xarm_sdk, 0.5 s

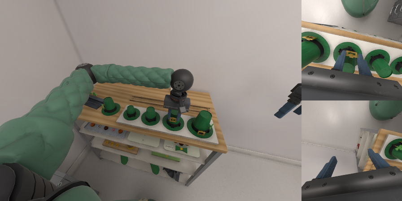R 551 -455 215, 0 0 -100, -42 91 0, 89. L 503 -12 117, -3 0 -100, 1 100 0, 33. Base. Head 14 39. Camera 143 16 515, 74 19 -64, 25 -97 -1
right.set_servo_cartesian([551.1, -455.4, 214.8, 179.9, -0.2, -155.0])
right.set_gripper_position(689)
left.set_servo_cartesian([502.9, -11.5, 117.4, 179.9, -1.5, 179.3])
left.set_gripper_position(256)
base.move(0.0, 0.0, 0.0)
head.move(14.3, 39.4)

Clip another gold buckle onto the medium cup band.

right.set_servo_cartesian([551.1, -454.5, 216.0, 179.9, -0.1, -155.0])
left.set_servo_cartesian([501.1, -17.1, 93.9, 180.2, -1.5, 179.4])
left.set_gripper_position(227)
base.move(0.0, -0.1, 0.0)
head.move(14.4, 39.4)
